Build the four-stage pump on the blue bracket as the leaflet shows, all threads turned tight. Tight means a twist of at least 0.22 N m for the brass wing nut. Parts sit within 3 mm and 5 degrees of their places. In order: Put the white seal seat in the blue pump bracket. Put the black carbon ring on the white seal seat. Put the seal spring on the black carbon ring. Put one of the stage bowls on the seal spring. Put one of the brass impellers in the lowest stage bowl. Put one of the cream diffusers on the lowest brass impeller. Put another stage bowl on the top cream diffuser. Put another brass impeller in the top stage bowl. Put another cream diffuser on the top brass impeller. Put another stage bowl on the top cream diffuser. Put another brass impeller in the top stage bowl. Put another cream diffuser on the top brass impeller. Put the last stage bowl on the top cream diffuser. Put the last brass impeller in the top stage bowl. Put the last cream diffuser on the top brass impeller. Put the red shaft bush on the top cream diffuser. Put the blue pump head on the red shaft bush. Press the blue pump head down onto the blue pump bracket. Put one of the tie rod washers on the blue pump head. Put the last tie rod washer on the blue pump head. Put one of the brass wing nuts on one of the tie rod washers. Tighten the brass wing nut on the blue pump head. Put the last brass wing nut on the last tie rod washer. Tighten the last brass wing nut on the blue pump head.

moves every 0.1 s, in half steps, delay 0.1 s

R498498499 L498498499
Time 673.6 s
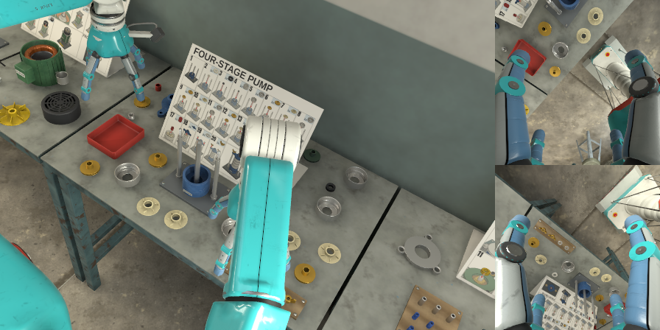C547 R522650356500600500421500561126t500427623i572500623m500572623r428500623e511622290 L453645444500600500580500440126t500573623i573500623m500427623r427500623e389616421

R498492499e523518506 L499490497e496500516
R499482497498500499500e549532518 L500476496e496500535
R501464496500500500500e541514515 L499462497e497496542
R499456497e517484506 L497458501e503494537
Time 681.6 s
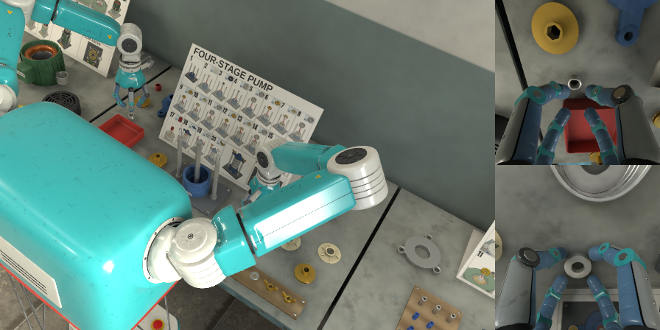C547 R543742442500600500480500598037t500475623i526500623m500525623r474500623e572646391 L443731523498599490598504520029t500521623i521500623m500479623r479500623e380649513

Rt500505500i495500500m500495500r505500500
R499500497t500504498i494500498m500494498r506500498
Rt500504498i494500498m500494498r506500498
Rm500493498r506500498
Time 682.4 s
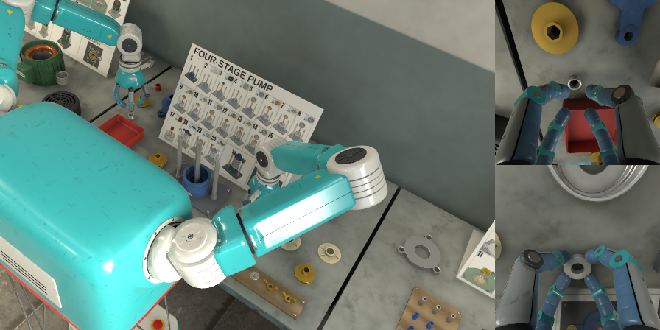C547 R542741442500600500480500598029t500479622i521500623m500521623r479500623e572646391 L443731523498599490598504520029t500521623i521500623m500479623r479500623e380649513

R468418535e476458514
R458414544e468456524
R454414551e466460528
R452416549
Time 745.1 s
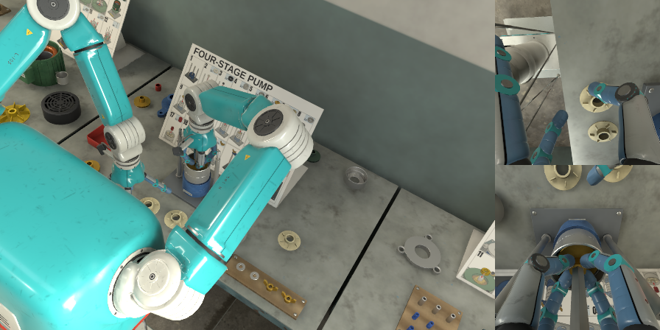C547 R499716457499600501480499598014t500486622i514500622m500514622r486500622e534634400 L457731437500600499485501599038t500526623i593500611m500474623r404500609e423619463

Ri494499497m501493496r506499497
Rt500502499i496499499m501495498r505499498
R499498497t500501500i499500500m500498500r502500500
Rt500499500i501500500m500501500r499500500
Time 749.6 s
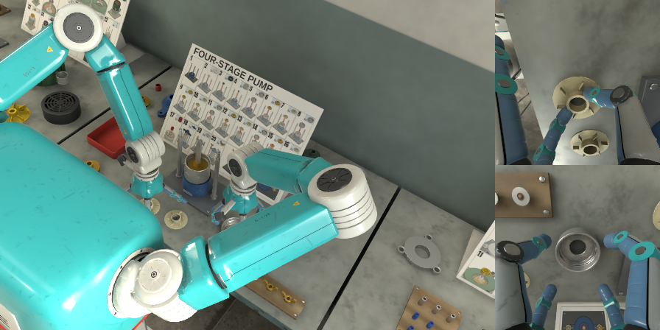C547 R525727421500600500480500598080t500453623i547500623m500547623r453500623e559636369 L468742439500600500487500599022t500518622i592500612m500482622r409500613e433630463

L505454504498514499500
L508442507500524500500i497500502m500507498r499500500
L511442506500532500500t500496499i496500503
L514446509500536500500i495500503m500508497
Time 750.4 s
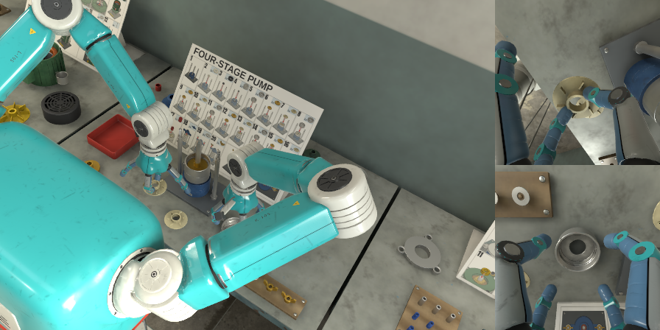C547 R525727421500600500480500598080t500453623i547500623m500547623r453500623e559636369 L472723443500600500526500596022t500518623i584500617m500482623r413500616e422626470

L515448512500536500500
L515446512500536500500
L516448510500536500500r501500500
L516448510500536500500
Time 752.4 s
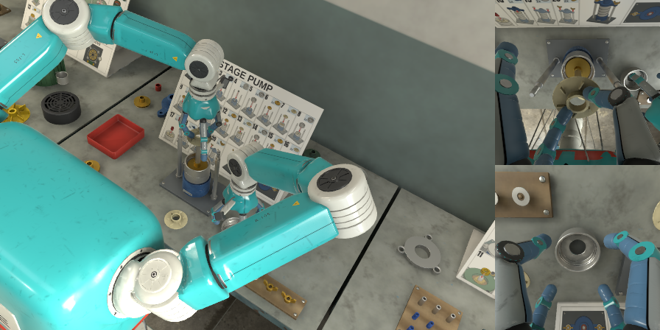C547 R525727421500600500480500598080t500453623i547500623m500547623r453500623e559636369 L498691458500600500598500520022t500518623i583500618m500482623r417500618e427633471

L501514498
L499530497
L498544499
L499562497
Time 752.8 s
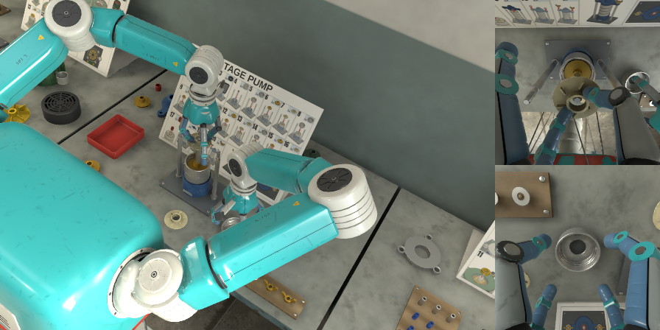C547 R525727421500600500480500598080t500453623i547500623m500547623r453500623e559636369 L498696458500600500598500520022t500518623i583500618m500482623r417500618e427634472

L499572497
L499568497
L498556499
L498538499
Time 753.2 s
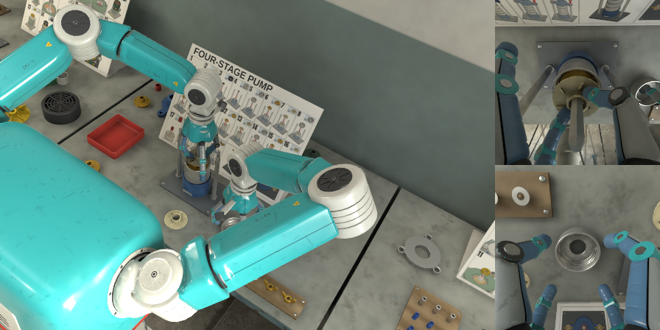C547 R525727421500600500480500598080t500453623i547500623m500547623r453500623e559636369 L498711458500600500598500520022t500518623i583500618m500482623r417500618e429641474

L499524497
L499510497
hold
hold
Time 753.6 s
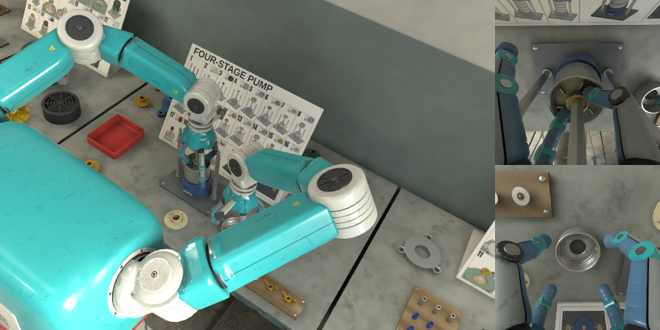C547 R525727421500600500480500598080t500453623i547500623m500547623r453500623e559636369 L498716458500600500598500520022t500518623i583500618m500482623r417500618e430644475

R500520500e498504512 L499498497t500496499m500505498
R501540503 L498500499t500499499m500502499
R499544502 Lt500501500m500499500
R500534500t500504500i496500500m500496500r504500500 L500496500t500502500m500498500
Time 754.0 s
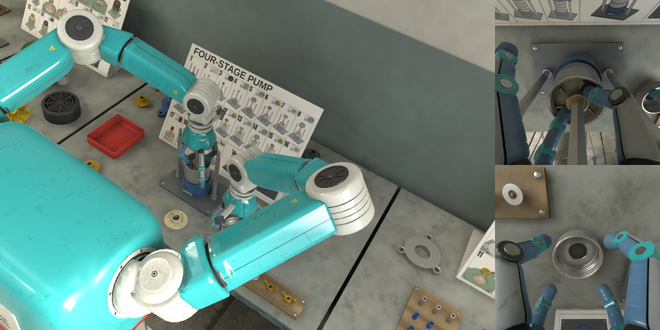C547 R526733421500600500480500598080t500453623i547500623m500547623r453500623e558638371 L498717458500600500598500520023t500519623i583500618m500482623r417500618e430644475

R499522497t500505500i495500500m500495500r510500500 L501490498t500503500m500497500
R498514499501502498500t500505500i495500500m500495500r505500500 L499488497t500504500m500496500
R498508499t500505500i495500500m500495500r505500500 L499482497t500504500i504500498m500496500r496500498
R500502500500500500500t500505500i495500500m500495500r504500500 L498478499i508500495r492500495
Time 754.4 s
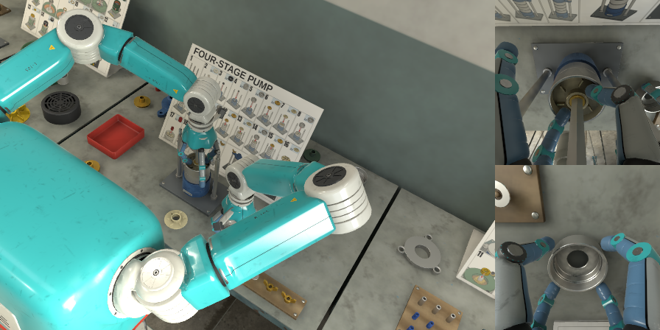C547 R525738422500600500481500598071t500458623i543500623m500542623r459500623e559641374 L498715458500600500598500520030t500522623i583500618m500479623r416500618e430644475

R501498498t500504500i495500500m500495500 L498482499i510500493r491500494
Rt500502500i497500500m500497500 Li508500494r492500494
Rt500505499i492500499m500492498r508500498 Li506500495
Rt500506499i490500498m500489498r511500498 Lr497500497
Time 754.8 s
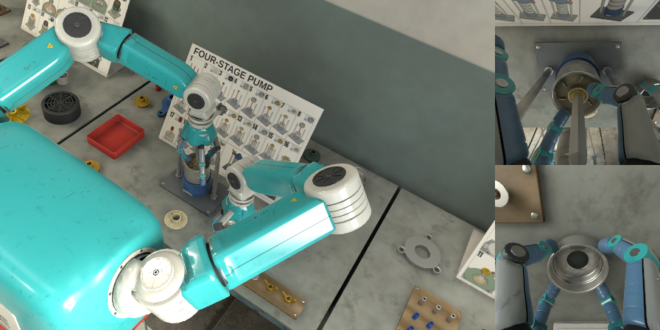C547 R526739422500600500480500598065t500461623i539500623m500540623r461500623e559642374 L498713458500600500598500520034t500524624i593500611m500477623r406500611e429642475

Rm500490498r510500498
Lt500507502i498500501m500493502r502500501
Ri492500499 Lt500522504i490500507m500477504r508500505
Lt500538502i483500511m500461502r515500509
Lt500537498i481500511m500459498r516500509
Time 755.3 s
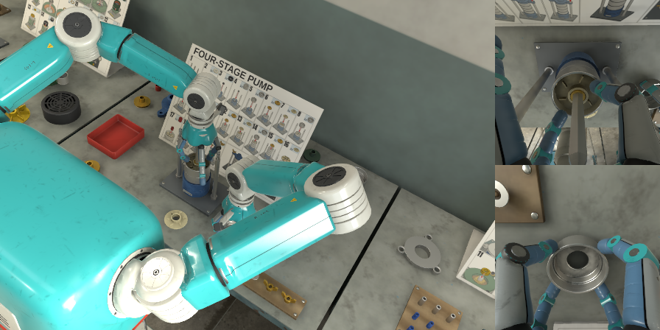C547 R526739421500600500480500598064t500462623i539500623m500539623r462500623e559642374 L498713458500600500598500520062t500538627i590500613m500463627r413500616e429642475

Lt500527496i486500508m500471496r511500505
Lt500514496r504500501
Lr500500499
Lr497500498
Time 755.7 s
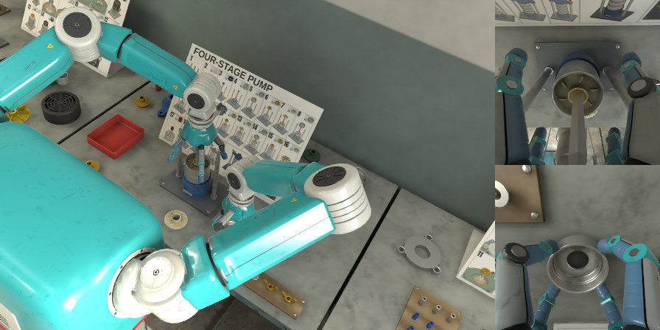C547 R526739421500600500480500598064t500462623i539500623m500539623r462500623e559642374 L498713458500600500598500520126t500571624i574500622m500429624r430500626e429642475

R496492499 L499492497r496500497
R490470503 L499468497r496500497
R481444506 L497440501t500495500i495500500m500504499r500500497
R464424512e478456501 L486420508500502500500t500487500i488500500m500511499r508500497e478458496
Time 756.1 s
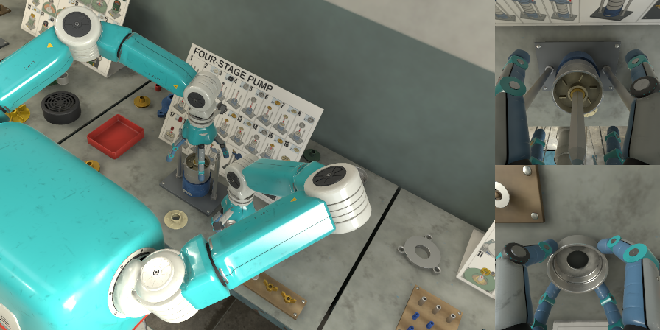C547 R525737422500600500480500598064t500462623i539500623m500539623r462500623e558641374 L498710458500600500598500520126t500573623i573500623m500428624r431500626e429641474

R447416517 L470422517t500487500i489500500m500511500
R439414520 L445460535500506500500t500490500i490500500m500511500
R439414522 L424504549500508500500t500493500i489500500m500511500r508500499
R441416527 L416528554500510500500t500495500i489500500m500511500r510500500
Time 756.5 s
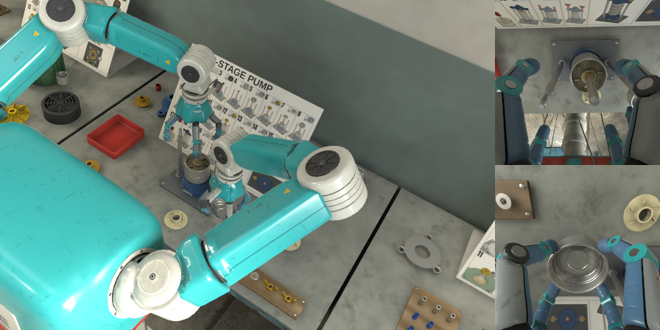C547 R515720425500600500480500598064t500462623i539500623m500539623r462500623e553631375 L491697462500600500598500518106t500559623i560500624m500440623r440500624e421634477

R444416531e461460520 L416532550500510500500t500495500i490500500m500511500r511500500
R452416538e458464523 L412534538499510502500t500495500i489500500m500511500r511500500
R459416547e459472525 L406536523499510502500t500493500i489500500m500512500r511500500
R466420558e459480532 L404538507500510500500t500492500i489500500m500512500r511500500
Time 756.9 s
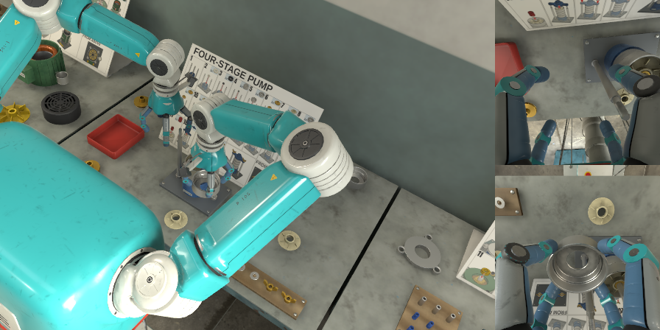C547 R504703432500600500480500598064t500462623i539500623m500539623r462500623e545623379 L473704472500600500599500510086t500553623i548500624m500453623r451500624e404635487

R472426564 L404538495500510500500t500492500i488500500m500512500r512500500
R483448570 L402538488500510500500t500492500i488500500m500512500r512500500
R495472573 L403538486500510500500t500489500i487500500m500513500r513500500
R502492565 L404538484499508502500t500488500i492500500m500506500r512500500e425504507
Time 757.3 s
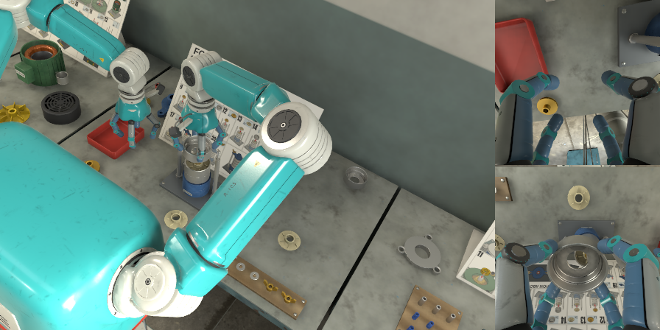C547 R498688446500600500480500598064t500462623i539500623m500539623r462500623e536620387 L453713472500600500600500503063t500543623i534500624m500467624r465500624e387637492

R502500548 L404538482499508502500t500488500i493500500m500506500r506500500
R502500524 L413536483500508500500t500488500r505500500
L423536484500508500500t500497499i492500498m500508498r507500498
L443534488500506500500t500497500i498500500m500502500r502500500
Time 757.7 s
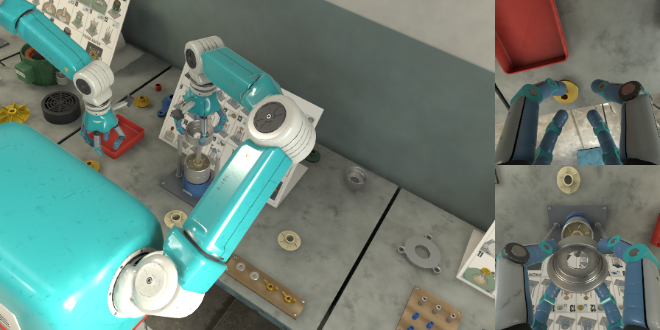C547 R498688457500600500480500598064t500462623i539500623m500539623r462500623e532624394 L433722469500600500600500496040t500528623i525500624m500475624r475500624e371639493

L462528493500504500500t500497499i497500499m500503499r503500499
L481516495t500493498i493500497m500506497r507500497
Lt500499500i500500499m500500499r500500499
L499498497t500500501i503500501m500497501r497500501
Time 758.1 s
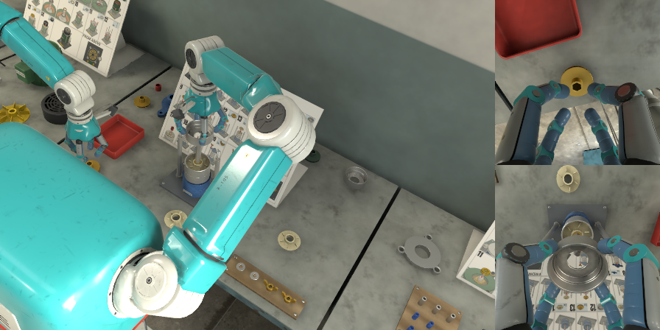C547 R499688457500600500480500598064t500462623i539500623m500539623r462500623e532624394 L424728467500600500600500493027t500522622i519500622m500481621r481500622e364643494

hold
hold
R498504499
R498512499
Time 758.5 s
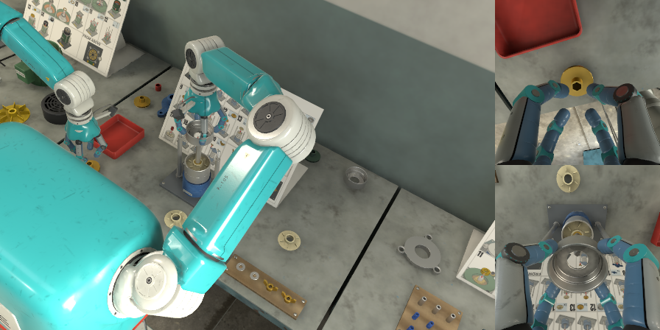C547 R499688457500600500480500598064t500462623i539500623m500539623r462500623e532624394 L424728467500600500600500493032t500523623i522500623m500478623r477500623e365643494

R499526497
R499540497e502510507
R499556497e502516511
R498564499e505526517
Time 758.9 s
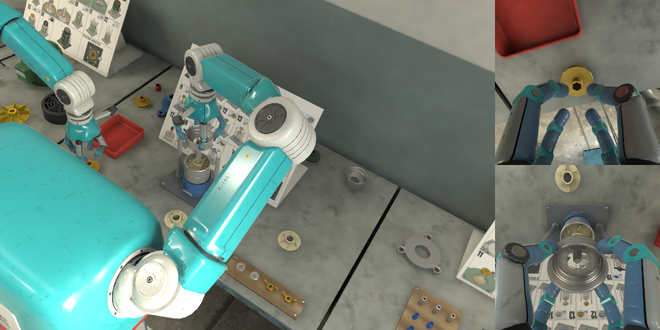C547 R499695457500600500480500598064t500462623i539500623m500539623r462500623e533627396 L424728467500600500600500493033t500523623i523500623m500477623r477500623e365643494

R498560499e505526515
R501548498e504522512
R499532497e503516510
R499522497e502510505
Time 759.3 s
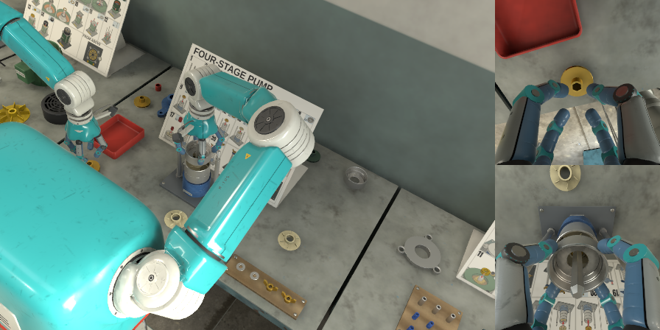C547 R499708457500600500480500598064t500462623i539500623m500539623r462500623e534632398 L424728467500600500600500493033t500523623i523500623m500477623r477500623e365643494

hold
hold
R498496499
hold
Rt500504499i493499499m500493499r507499499 L498502499
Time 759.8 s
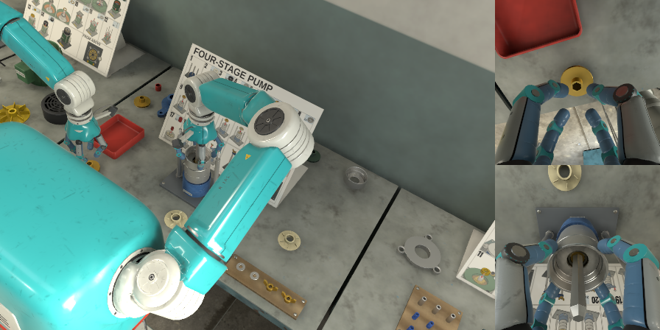C547 R499710457500600500480500598064t500462623i539500623m500539623r462500623e534632399 L424728467500600500600500493033t500523623i523500623m500477623r477500623e365643494

R499498497t500502500i498500500m500498500r502500500 L498520499500498500500
Rt500499500i501500500m500501500r499500500 L497538501500496500500
Rt500498500i502500500m500502500r498500500 L499542502
Rt500496500i503500500m500503500r497500500 L500534500t500496500i496500500m500504500r504500500
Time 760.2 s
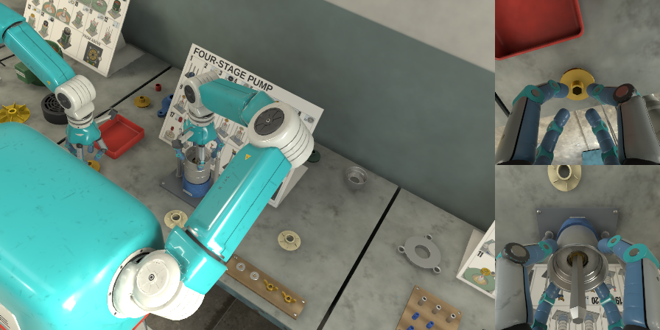C547 R499711457500600500480500598065t500461623i539500623m500540623r461500623e534633399 L424733467500600500600500495033t500523623i523500623m500477623r477500623e366645495

Rt500496500i504500500m500504500r496500500 L499524497t500489500i495500500m500510500r510500500
Rt500495500i505500500m500504500r495500500 L499514497t500495500i495500500m500505500r505500500
Rm500503500 L500506500t500494500i494500500m500505500r506500500
Rm500502500 L500502500i494500500m500504500r504500500
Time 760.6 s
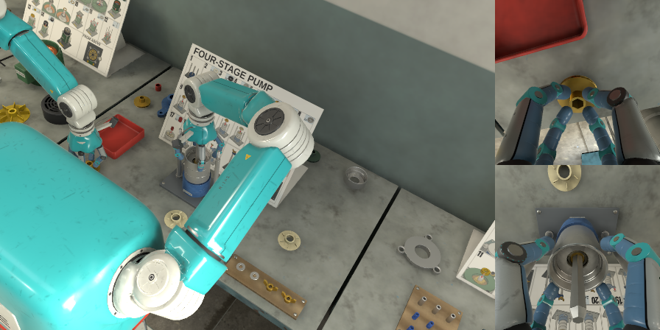C547 R499710457500600500480500598074t500456623i543500623m500543623r457500623e534632399 L424739467500600500600500495019t500516623i519500623m500483623r483500623e368649496

Lt500498499i497500499m500503499r503500499
Rm500501500 Lt500495497i493500496m500508496r508500496
Lt500496498i496500497m500506497r506500497
Lm500505498
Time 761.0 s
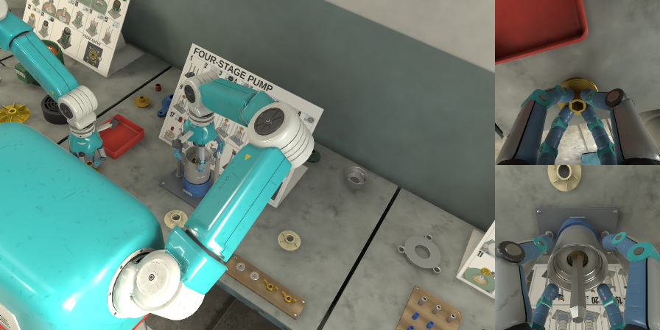C547 R499710457500600500480500598077t500455623i545500623m500545623r455500623e534632399 L424739467500600500600500495014t500514623i514500622m500486623r486500623e368650497

Rr499500500
Rt500496501i507500501m500504501r493500501 Li497500499
Rt500488502i522500500m500513502r478500500
Rt500480501i540500492m500522501r460500492
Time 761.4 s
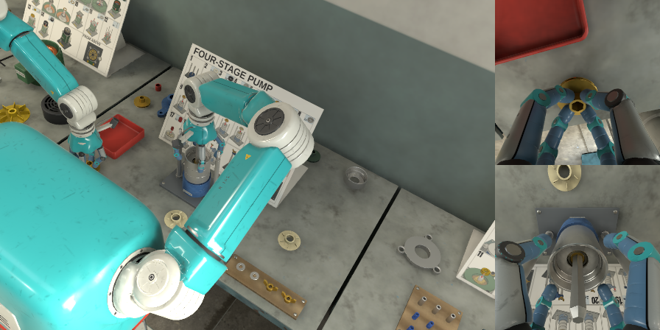C547 R499711457500600500480500598082t500452624i549500624m500547624r451500624e534632399 L424739467500600500600500495014t500514623i514500622m500486623r486500623e368650497

Rt500481500i535500490m500522499r465500490
Rt500485498i526500488m500515498r474500488
Rt500491498i516500490r484500490
hold
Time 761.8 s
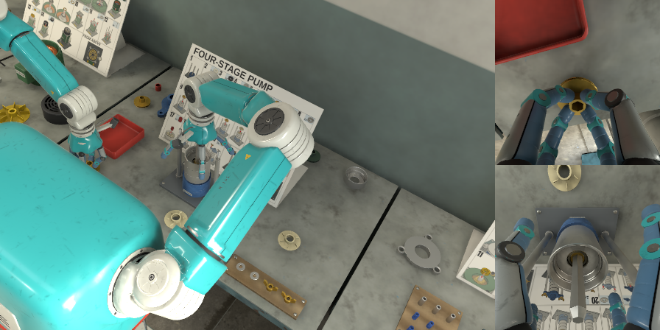C547 R499711457500600500480500598126t500430624i589500614m500571624r411500614e534632399 L424739467500600500600500495014t500514623i514500622m500486623r486500623e368650497

Rt500499500i505500496r495500496
R500492500m500501500
R498468499
R497438497500502500500t500505500m500496500
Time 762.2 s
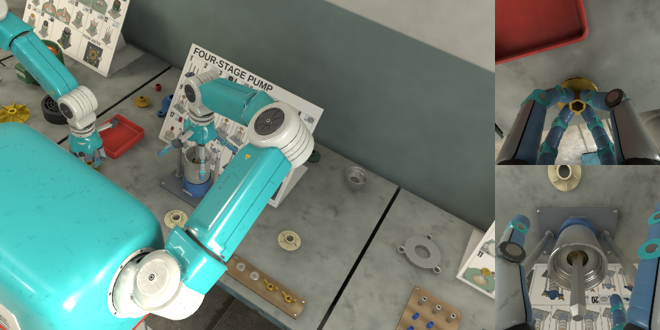C547 R499710457500600500480500598126t500427623i595500610m500573623r405500610e534632399 L424739467500600500600500495014t500514623i514500622m500486623r486500623e368650497

R492422486500508500500t500512500m500488500
R484424473500516500500t500511500m500489500e491454471 L499494497e505492498
R471446457500526500500t500510499m500490499 L506478496
R461470445500534500500t500507500m500489500 L517458494500498500500
